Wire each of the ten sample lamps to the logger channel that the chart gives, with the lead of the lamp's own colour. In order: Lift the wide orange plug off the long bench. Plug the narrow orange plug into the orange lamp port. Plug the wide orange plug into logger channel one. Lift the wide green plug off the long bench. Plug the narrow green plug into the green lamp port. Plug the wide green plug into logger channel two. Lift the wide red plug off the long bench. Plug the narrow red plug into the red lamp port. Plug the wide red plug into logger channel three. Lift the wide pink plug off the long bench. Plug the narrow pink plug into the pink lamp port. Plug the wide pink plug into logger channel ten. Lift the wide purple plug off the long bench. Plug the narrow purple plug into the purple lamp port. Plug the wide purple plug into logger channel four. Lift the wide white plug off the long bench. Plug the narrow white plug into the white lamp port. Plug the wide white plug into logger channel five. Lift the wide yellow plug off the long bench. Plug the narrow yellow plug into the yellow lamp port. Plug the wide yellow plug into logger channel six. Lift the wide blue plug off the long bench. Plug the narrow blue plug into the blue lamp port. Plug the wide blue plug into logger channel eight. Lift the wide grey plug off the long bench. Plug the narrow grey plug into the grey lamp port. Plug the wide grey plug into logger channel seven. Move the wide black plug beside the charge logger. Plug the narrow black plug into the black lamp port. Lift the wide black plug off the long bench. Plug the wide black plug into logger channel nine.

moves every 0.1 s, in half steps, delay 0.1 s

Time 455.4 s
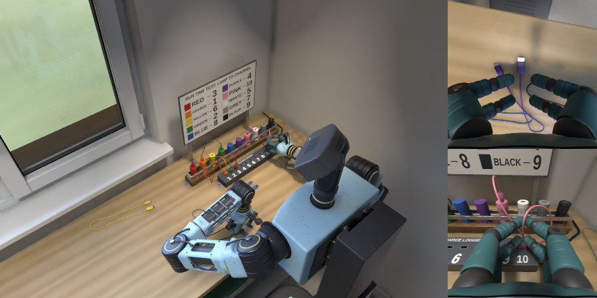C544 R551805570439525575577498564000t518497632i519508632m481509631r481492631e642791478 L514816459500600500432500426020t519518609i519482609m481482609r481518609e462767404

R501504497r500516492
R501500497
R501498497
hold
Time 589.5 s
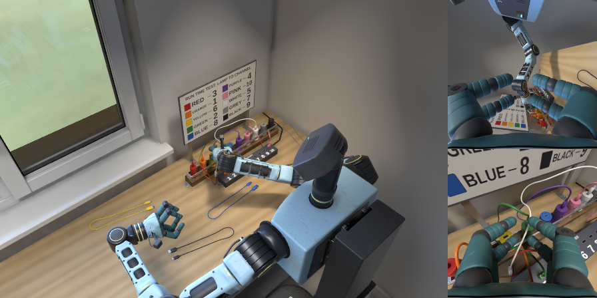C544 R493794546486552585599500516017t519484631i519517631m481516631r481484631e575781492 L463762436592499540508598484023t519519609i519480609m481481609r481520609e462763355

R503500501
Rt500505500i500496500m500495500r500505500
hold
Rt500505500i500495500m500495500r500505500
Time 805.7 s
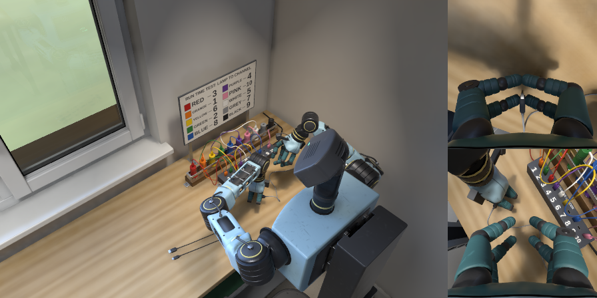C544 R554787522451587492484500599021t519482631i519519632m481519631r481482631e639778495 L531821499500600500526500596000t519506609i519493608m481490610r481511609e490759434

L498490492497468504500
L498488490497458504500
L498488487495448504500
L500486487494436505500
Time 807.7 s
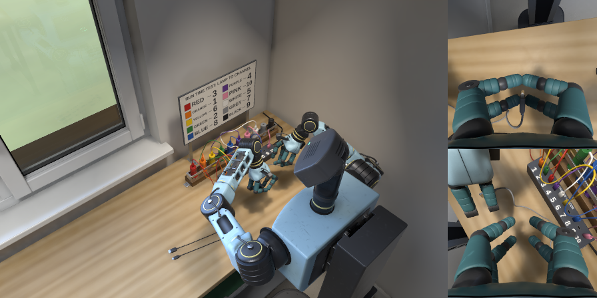C544 R554787522451587492484500599021t519482631i519519632m481519631r481482631e639778495 L540800493534591477423513438000t519506609i519493608m481490610r481511609e491757435

L505420511479402459500
L503414512484406457500
L501406511489408454500
L499402512494410454500
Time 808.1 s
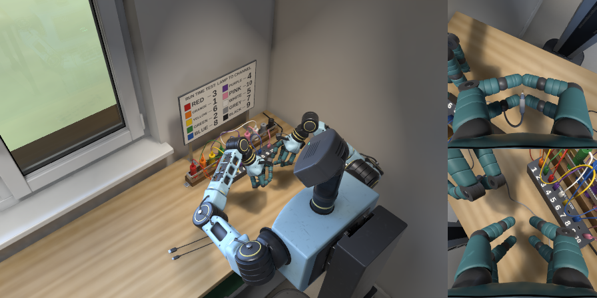C544 R554787522451587492484500599021t519482631i519519632m481519631r481482631e639778494 L542788496560580492469514406000t519506609i519493608m481490610r481511609e484762429

L498396510496412455500
L495394509502414457500
L494390507505414460500
L492386506509414463500
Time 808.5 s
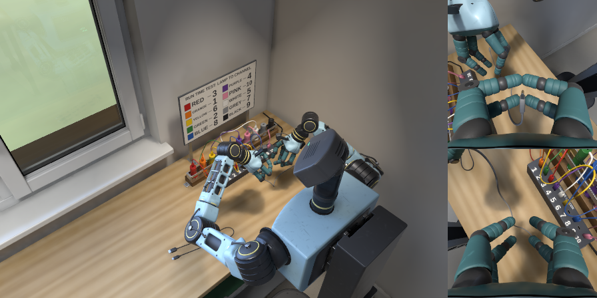C544 R554787522451587492484500599021t519482631i519519632m481519631r481482631e639778494 L542772499573564523520512403000t519506609i519493608m481490610r481511609e478769421

L492382506513414467500
L493378503517414470500
L495372503521416475500
L494366501525418477500
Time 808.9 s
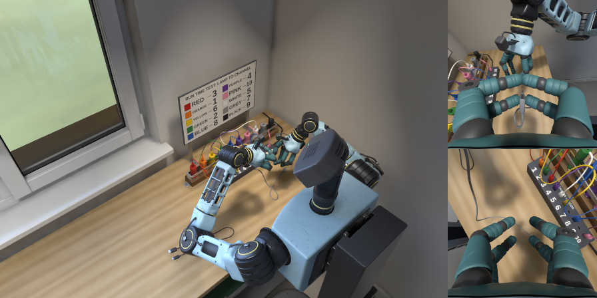C544 R554787522451587492484500599021t519482631i519519632m481519631r481482631e639778494 L540754501564550558564508423000t519506609i519493608m481490610r481511609e474771415

L495356498526420481500
L494350496528422485500
L498344496529426486500e538422581
L501342497532430487500e544408583
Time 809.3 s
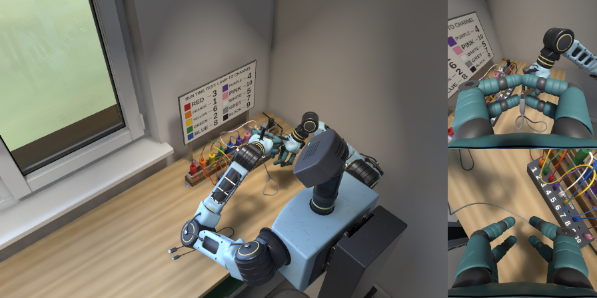C544 R554787522451587492484500599021t519482631i519519632m481519631r481482631e639778495 L539732502537536586591507458000t519506609i519493608m481490610r481511609e476766421

L506348504531436490500e552394582
L509356509529442491500
L512370512526450494500
L511384515524456495500
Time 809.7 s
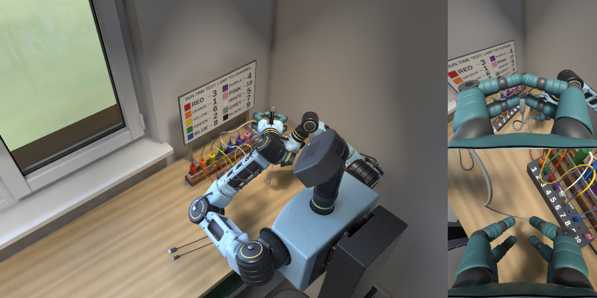C544 R554787522451587492484500599021t519482631i519519632m481519631r481482631e639779495 L538709504506521598600504493000t519506609i519493608m481490610r481511609e484751433

L511402515521462499500e551416533
Re500500500 L509416514520468500500e534418520
L502430510519476502500e512426507
R498500496 L494444507516482501500e503444501
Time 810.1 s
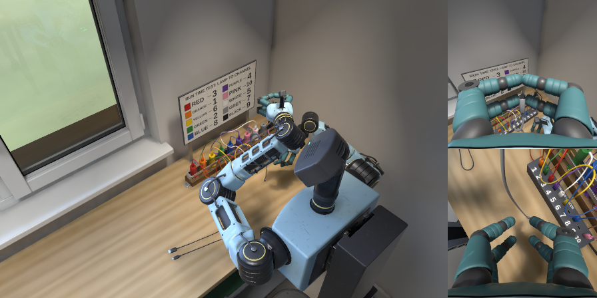C544 R554787522451587492484500599021t519482631i519519632m481519631r481482631e639778494 L539692507485510598599501515000t519506609i519493608m481490610r481511609e492737440

L484460503514488502500e494468496
L475478499510490502500e486488493
L464496495507494501500e475508490
L455508490e465522486
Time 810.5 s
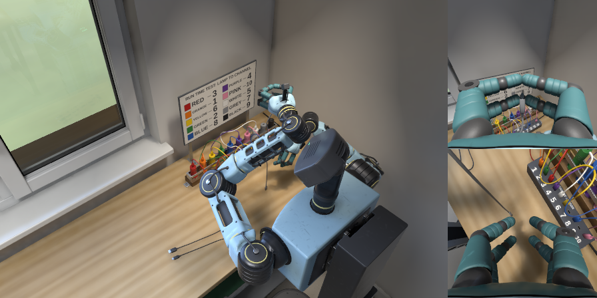C544 R554787522451587492484500599021t519482631i519519632m481519631r481482631e639778495 L538685508477502597597500523000t519506609i519493608m481490610r481511609e492730440

L444522480e457540480
L432528468503500501500e450552473
L422532457
L415532452
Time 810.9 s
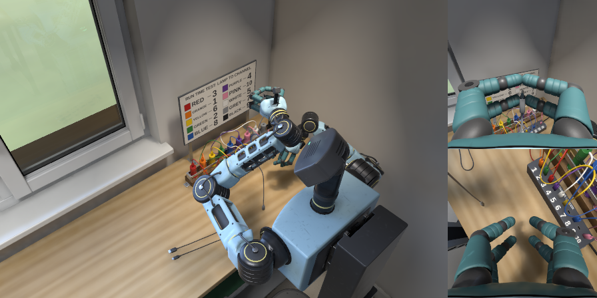C544 R554787522451587492484500599021t519482631i519519632m481519631r481482631e639778494 L530687506476500597597500524000t519506609i519493608m481490610r481511609e486735437

L413532448
L413530446
L416528449e442546443
R503500496500498500500 L422524453e446540442
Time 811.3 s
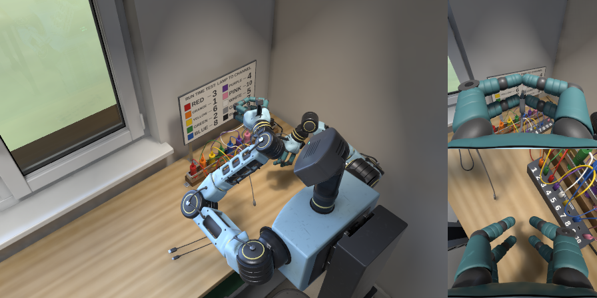C544 R554787522451587492484500599021t519482631i519519632m481519631r481482631e639778494 L516692499476499597597500524000t519506609i519493608m481490610r481511609e476744430

R507510497498492505500 L431522457
R515522495495482513500 L437520461
R528546493491466524500 L449518467
R538566491488452535500 L458516471
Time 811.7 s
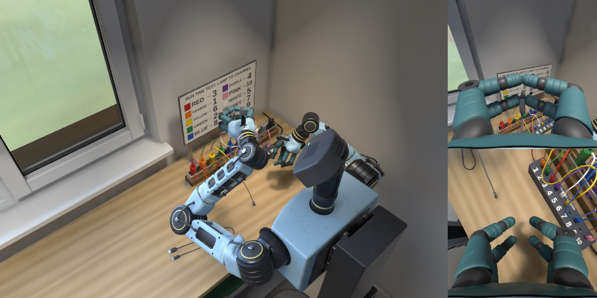C544 R555788522449585489480501598021t519482631i519519632m481519631r481482631e640779493 L505696492476499597597500524000t519506609i519493608m481490610r481511609e468751421

R529578486488450535500 L467516478
R513578481490458531500 L474514483
R486568476494472520500 L483512488
R468556471 L487512491
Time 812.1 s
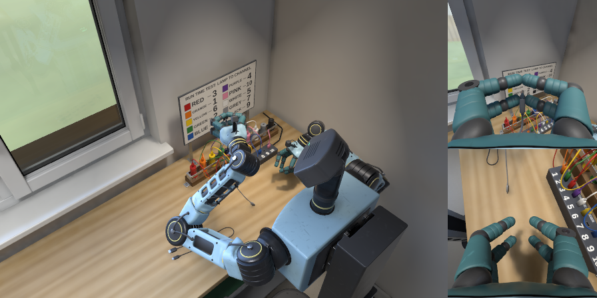C544 R559799519440574470457501590021t519481631i519519632m481519631r481482631e643784484 L499698489476499597597500525000t519506609i519493608m481490610r481511609e465755415

R465542472 L495508494
R470528479 L497506495
R482516486
hold
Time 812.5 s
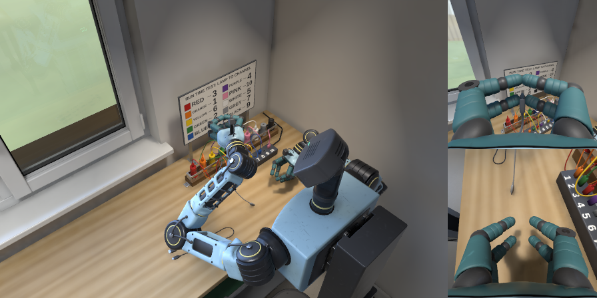C544 R554807516438571465451500587021t519481631i519519632m481519631r481482631e641787482 L497700488475499597597500525000t519506609i519493608m481490610r481511609e464757413

L501500497
hold
hold
R498498492 L501498497500496500500
R496498482 L500498496500492500500
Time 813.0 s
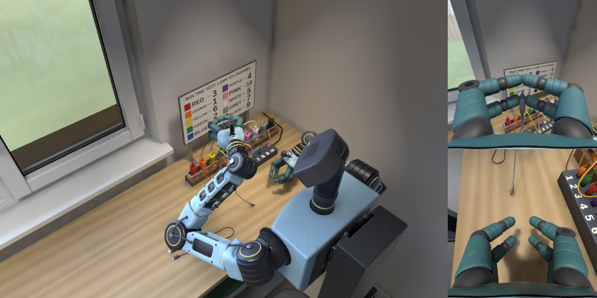C544 R553808515438571465451500587021t519481631i519519632m481519631r481482631e640787482 L497700488475500597597500525000t519506609i519493608m481490610r481511609e464757413

R492498469 L500498496500482500500
R487498453 L501496493500472500500e507470528
R483498446 L501494493500460500500
R482498442 L500494491500452500500
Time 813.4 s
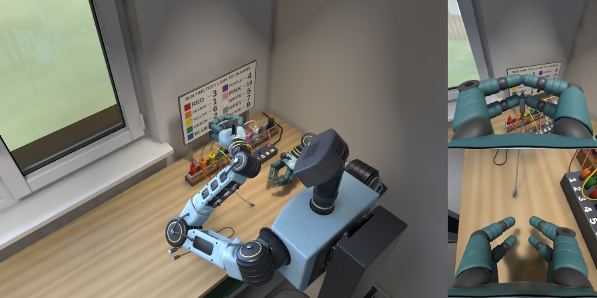C544 R552808511438571466451500587021t519481631i519519632m481519631r481482631e641788480 L497700488468500595595500532000t519506609i519493608m481490610r481511609e465755416

R485498454 L502494490500448500500
R488498466 L505492491501450502500e545456558
R493500477 L509490491503452501500e609540581
L504492489502448499500e639570583
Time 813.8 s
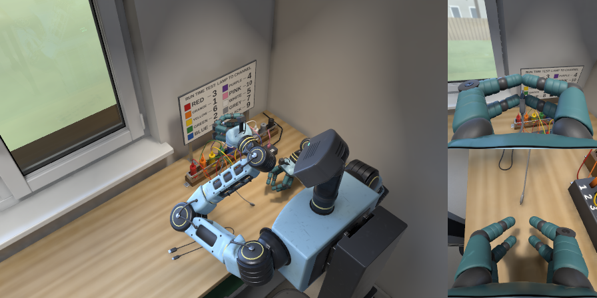C544 R549807504438571466451500587021t519481631i519519632m481519631r481482631e641789477 L497700487445500583583500555000t519506609i519493608m481490610r481511609e470747424

L501498488499444498500e654580573
L500500487499446498500e628550550
L501500488500452500500e598528533
L501498488501464502500e567516519
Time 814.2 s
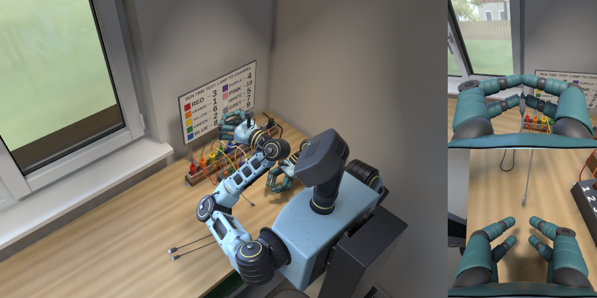C544 R549808503438571466451500587021t519481631i519519632m481519631r481482631e641789477 L496699486424500565565500576000t519506609i519493608m481490610r481511609e491757435

L500498491501474502500e541508512
Le525504506
hold
hold
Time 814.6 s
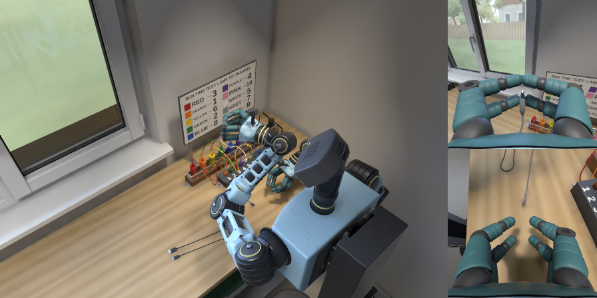C544 R549808503438571465451500587021t519481631i519519632m481519631r481482631e641789477 L496699484415500552552500585000t519506609i519493608m481490610r481511609e500758438

hold
hold
L501498497
L502498499500502500500
L507496501500506500500
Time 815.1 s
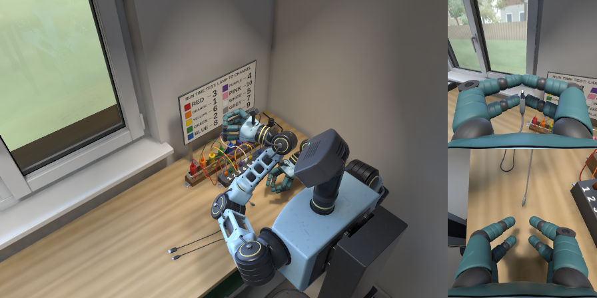C544 R549808503438571466451500587021t519481631i519519632m481519631r481482631e641789477 L497699484414500551551500586000t519506609i519493608m481490610r481511609e500759438

L510494502500510500500
L515492504500514500500
L520490504500516500500
L525488506500520500500
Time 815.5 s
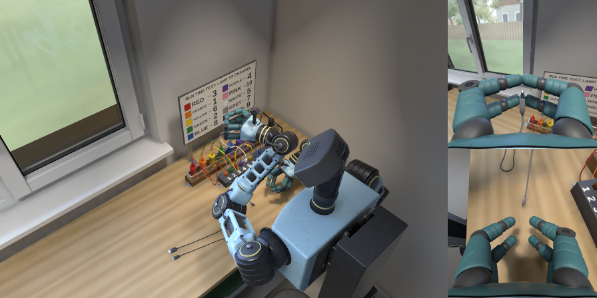C544 R549808503438571465451500587021t519481631i519519632m481519631r481482631e641789477 L498698485417500555555500583000t519506609i519493608m481490610r481511609e501759438

L528486509500522500500
L534484511500526500500
L536484512500530500500e502492504
L542480513500536500500e488484503
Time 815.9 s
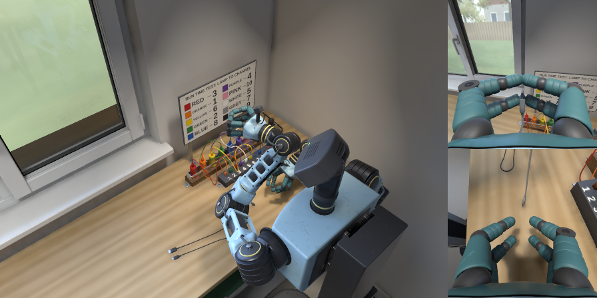C544 R549808503438571465451500587021t519481631i519519632m481519631r481482631e641789477 L503696488424500565565500576000t519506609i519493608m481490610r481511609e503759439

L543478515502540499500e479478503
L545474516500544500500e479478503
L545472516500546500500e479478501
L547470515500550500500e478480500
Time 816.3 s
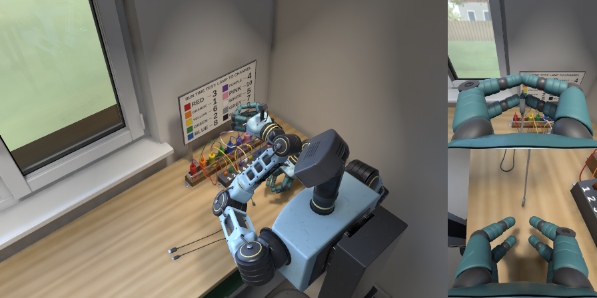C544 R549808503438571465451500587021t519481631i519519632m481519631r481482631e641790477 L510693491439500580580500561000t519506609i519493608m481490610r481511609e502756439

L544470514500550500500e472480498
L542470513502550499500e471482496
L536470512500548500500e471482496
L533470509502544499500e471482494
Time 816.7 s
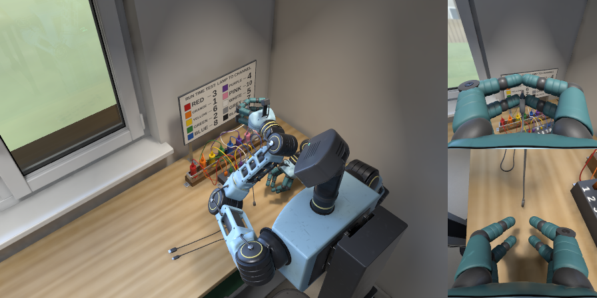C544 R549808503438571465451500587021t519481631i519519632m481519631r481482631e641789477 L518688494462500593593500538000t519506609i519493608m481490610r481511609e498752439

L530472508500542500500e465480492
L525476506500538500500e462480489
L520478504500534500500e461480488
L514480502500530500500e465482488
